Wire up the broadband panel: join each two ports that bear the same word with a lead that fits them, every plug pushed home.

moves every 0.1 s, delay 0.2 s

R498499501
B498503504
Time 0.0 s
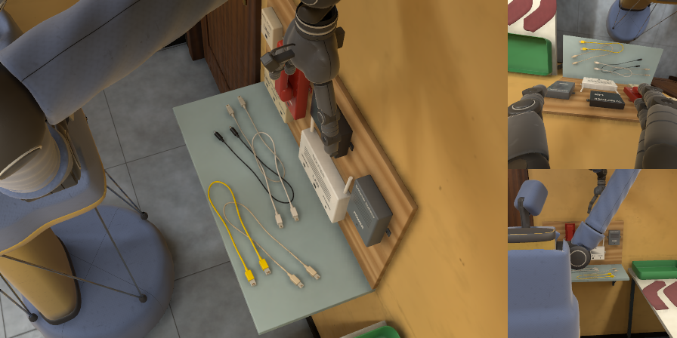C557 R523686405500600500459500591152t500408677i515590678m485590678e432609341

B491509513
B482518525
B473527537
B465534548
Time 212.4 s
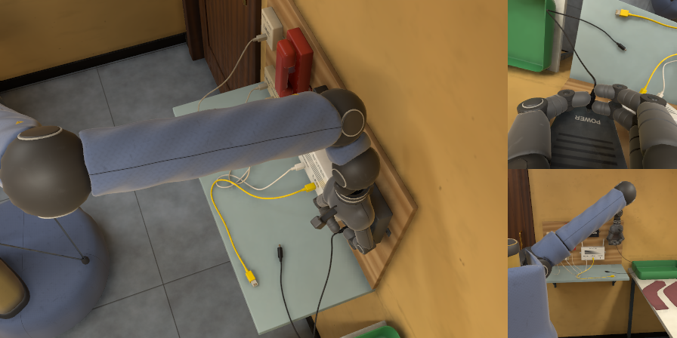C557 R546756380506600505445499584003t500486659i515512659m485510661e432654354

R501494502
R501495502
hold
hold
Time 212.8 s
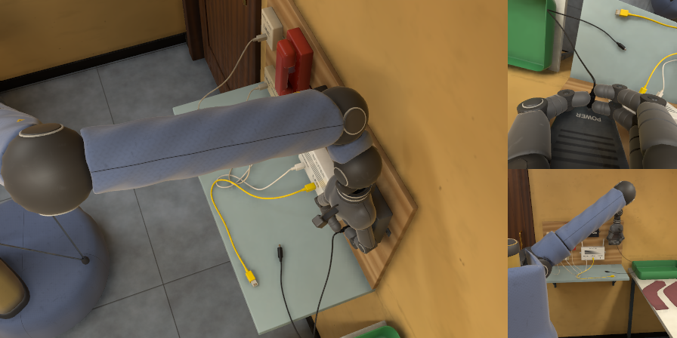C557 R547755380506600505446499584003t500485659i515511658m485511661e432653355

hold
hold
hold
hold
hold
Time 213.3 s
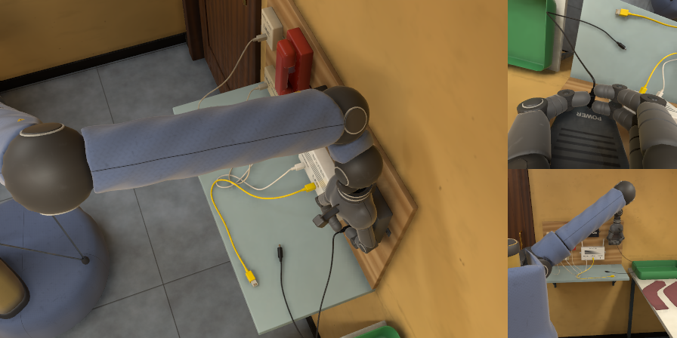C557 R547755380506600505446499584003t500485659i515511658m485511661e432653355

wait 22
R499498500t500508495i500496499m500492496
Rt500506496i500498500m500496497
Rt500500498i500503501m500502498
R498498500t500495500i500507502m500508499
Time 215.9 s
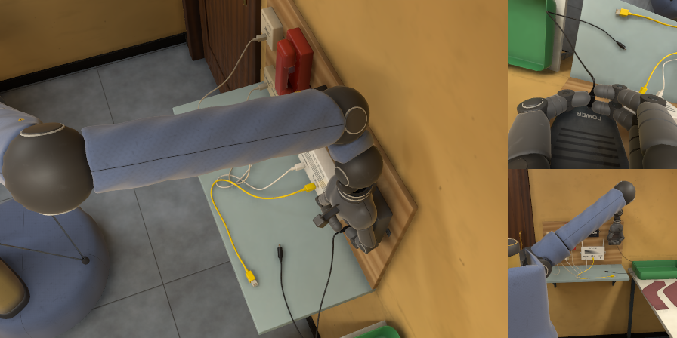C557 R547755380506600505446499584003t500485659i515511658m485510661e432653355

R497498499500501498500t500494500i500508501m500508499
R495498498501501496500t500495500i500506501m500507500
R494498498503501495500m500503500
R494499498503501496500i500501500
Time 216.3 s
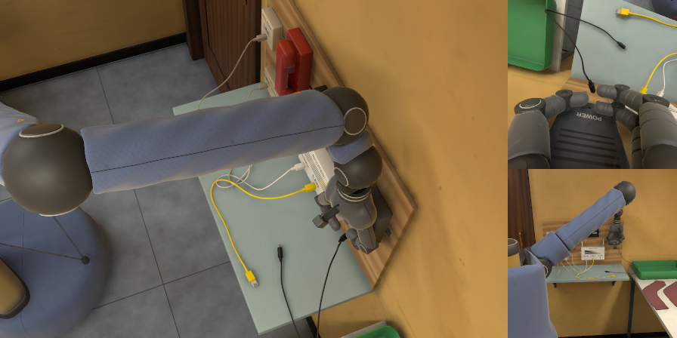C557 R547756380507600505446500584012t500482659i515517660m485516660e431654354

R496499499502501497500
hold
R499498501500500500500
hold
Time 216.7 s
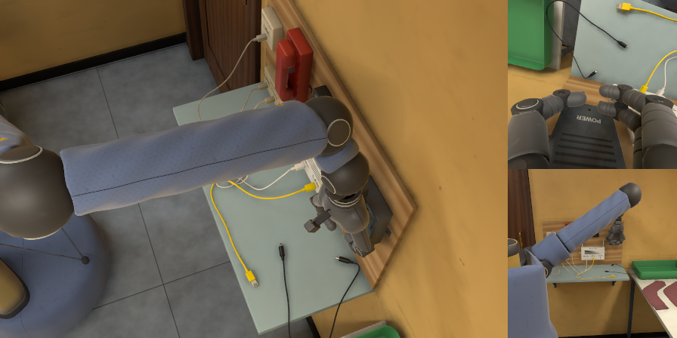C557 R546756380513599508447500585017t500479658i515519660m485519660e426656347

R498498500
hold
hold
hold
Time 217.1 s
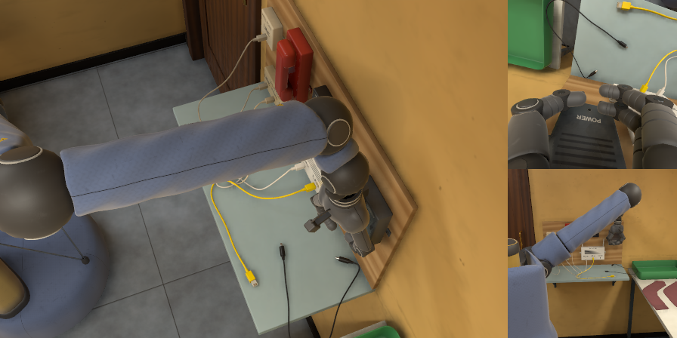C557 R546756380513599508447500585017t500479658i515519660m485519660e426656347

R490505503500495500500t500498500i500502500m500502500
R481513506500489500500
R474518507499482500500m500502500
R472520508499476501500
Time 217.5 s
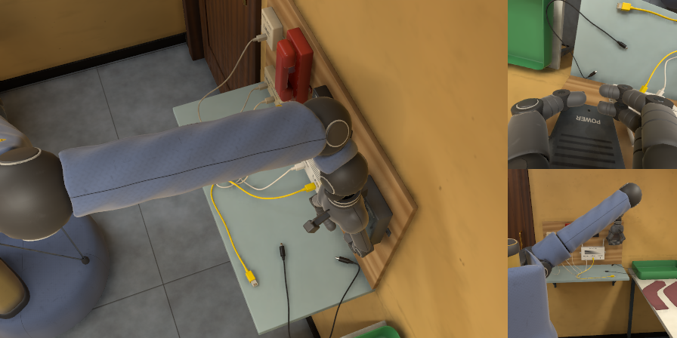C557 R546756380513599508447500585017t500479658i515519660m485519660e425656346

R472521508499473501500
R475521509499473501500
R476521508499473501500
R477521507499473501500
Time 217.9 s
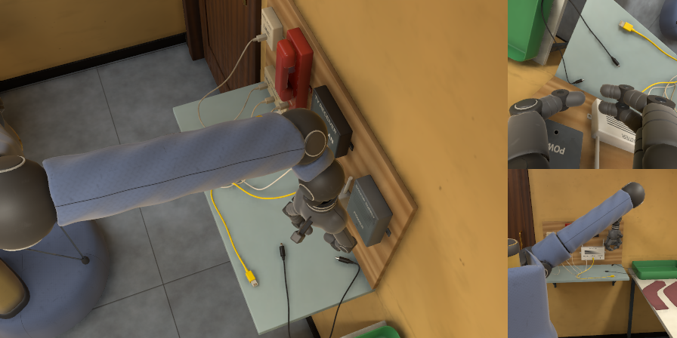C557 R534766383509599510422500562021t500477658i515521660m485521660e421656343

R478521507499473501500
R478523507498473500500
R479527506498473500500
R481530506499475500500
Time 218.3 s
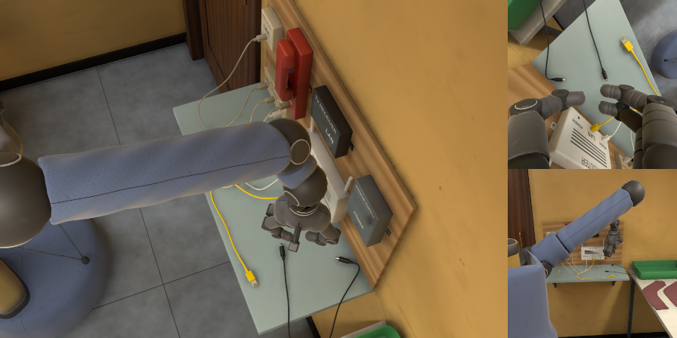C557 R524775387503599511404500527021t500477658i515521660m485521660e420654343

R486527505499480500500
R491521502499487500500
R496513501500493500500
R498506500500497500500
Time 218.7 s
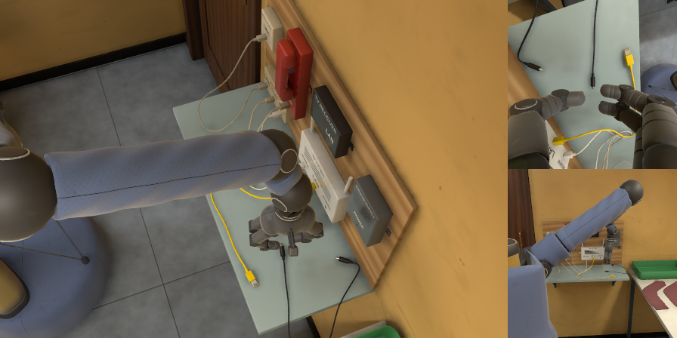C557 R517788389499600509400500492021t500477658i515521660m485521660e421653345

R499501500
hold
hold
hold
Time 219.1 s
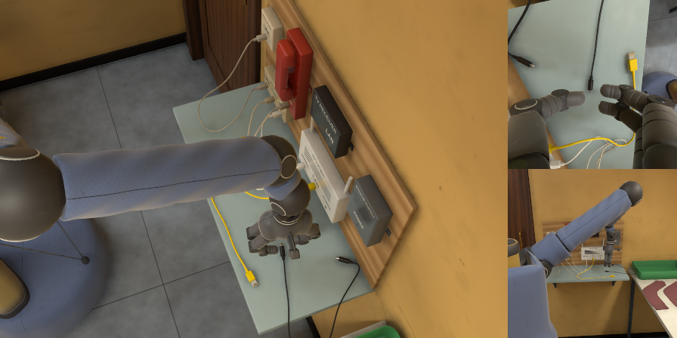C557 R516792389498600509401500485021t500477658i515521660m485521660e423654346

hold
R500507499500499500500
R501516498
R501524498
R501525498500500499500
R500521499
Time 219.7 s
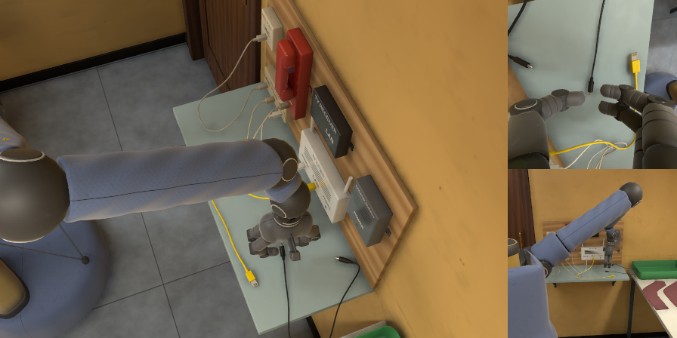C557 R517794389498600509401500484021t500477658i515521660m485521660e425656346

R499516500
R498510500
R498506500
R499503500
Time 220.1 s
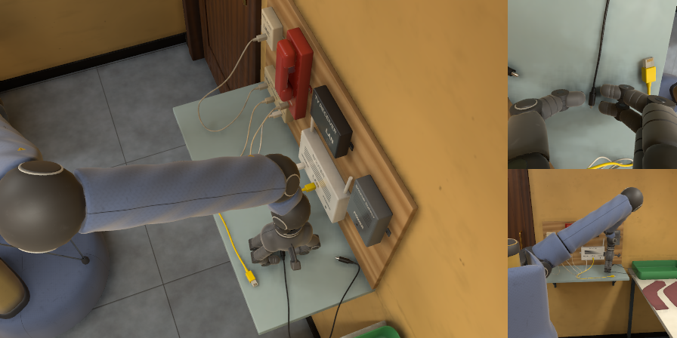C557 R517805388499600509401500484021t500477658i515521660m485521660e428661345

R499502500
hold
Ri500501502
hold
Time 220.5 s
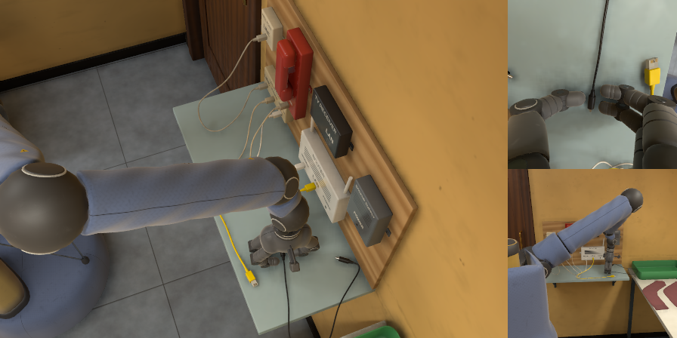C557 R517807388499600508401500484021t500477658i515521659m485521660e429662345

hold
Rt500505500i500497502m500495500
hold
Rm500495500
Rt500503500i500497501m500495500
Rt500503500i500497501m500495500
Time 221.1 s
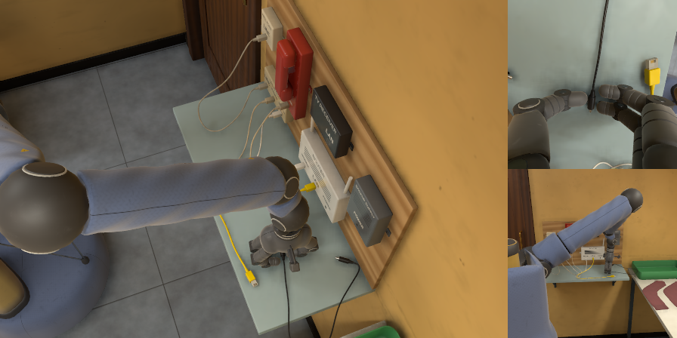C557 R517807388499600508401500484014t500481658i515519659m485517660e429662345

Rt500503500i500497501m500495500
Rt500503501i500497502m500495500
Rt500498501i500497502m500499500
Ri500497502m500501500
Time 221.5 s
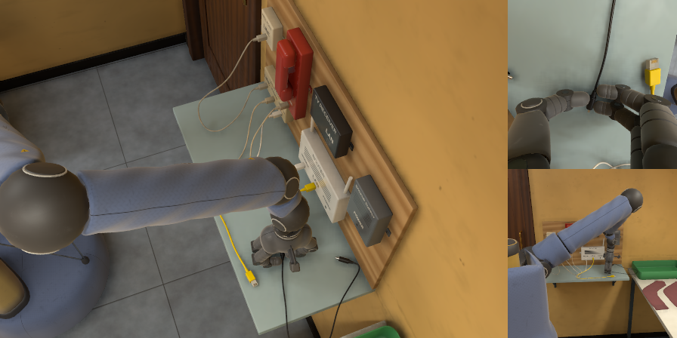C557 R517807388499600508401500484007t500484658i515515658m485512660e429662345

Rt500498500i500496501
Ri500496501
Ri500496501
Rt500501500i500501501m500499499
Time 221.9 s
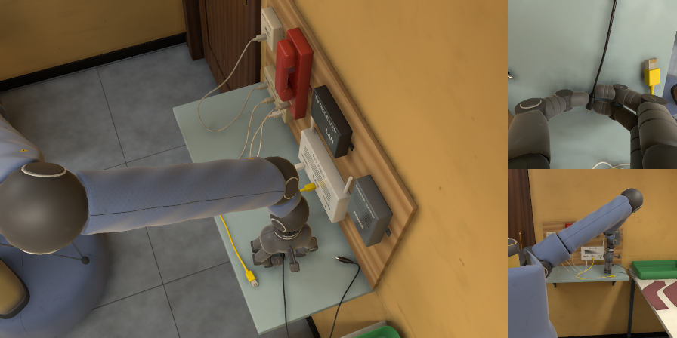C557 R517807388499600508401500484006t500483658i515512659m485513660e429662345

Rt500504498i500499500m500496498
Rt500507497i500497499m500494497
Rt500507496m500494497
Rt500507497i500496499
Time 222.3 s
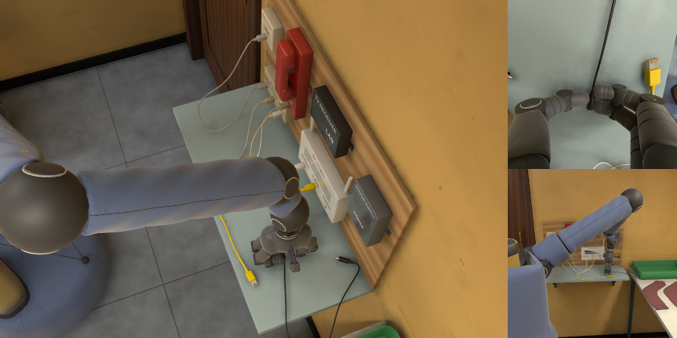C557 R517807388499600508401500484004t500484658i515511658m485512660e429662345

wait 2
Rm500494497
hold
R499500501
hold
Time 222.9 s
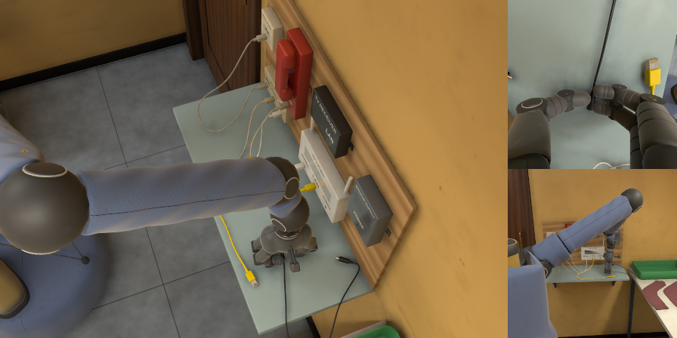C557 R517807388499600508401500484003t500486658i515511658m485511660e429662345

hold
R499499500
R499497500
R499495500
R498493501
R498490500
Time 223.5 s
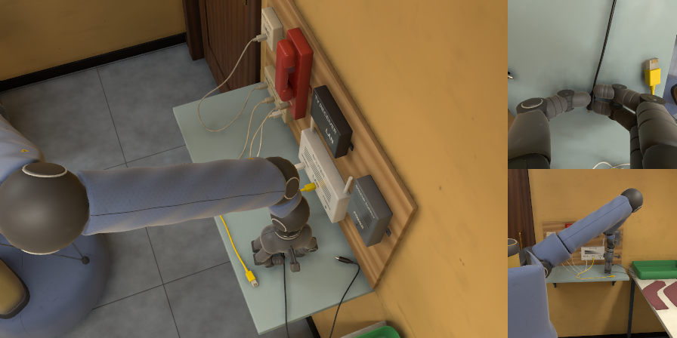C557 R517807388499600508401500484003t500486658i515511659m485511660e429662345

R498488500
R499488500
R499489500
R499490500
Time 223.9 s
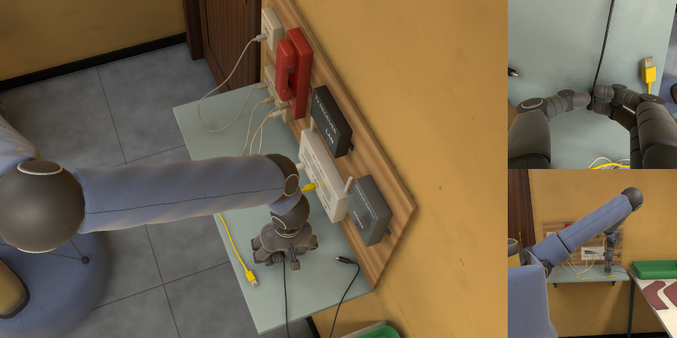C557 R517804388499600508401500484003t500486658i515511659m485511660e428661345

R499491500
R499493500
R499495500
hold
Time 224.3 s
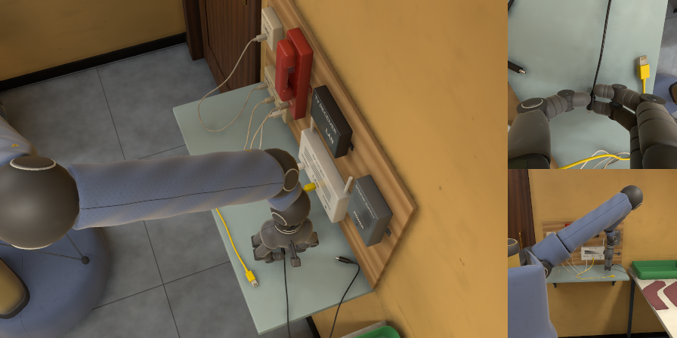C557 R517800388499600509401500484003t500486658i515511659m485511660e426659345

hold
hold
R496485499501502500500
R493469499502505500500
